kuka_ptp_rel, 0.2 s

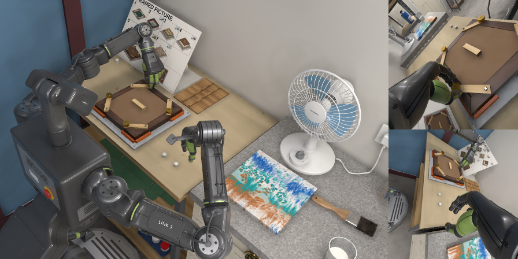R joints 101 76 -62 122 120 -84 -6, 332 -238 197, 0 0 -100, 49 87 0, 31, tips 15 24 124, 23 70 125, 6 70 125, -10 41 66, -21 39 59. L joints 91 24 -75 28 114 -104 -95, 587 244 62, -1 0 -100, 25 97 0, 15, tips 21 -32 124, 23 -63 125, 5 -60 124, -10 -41 57, -22 -41 51. Torso joints 270. Base. Camera -357 -825 1191, 55 46 -70, 70 -71 8

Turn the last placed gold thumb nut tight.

L: GRIP(0.1)
L: SET_thumb({thumb_x 0.4, thumb_y 1.0, thumb_z 1.0})
L: SET_middle({middle_x -0.4, middle_y -1.0, middle_z 1.2})
L: SET_little({little_x -0.3, little_y -0.9, little_z -0.6})
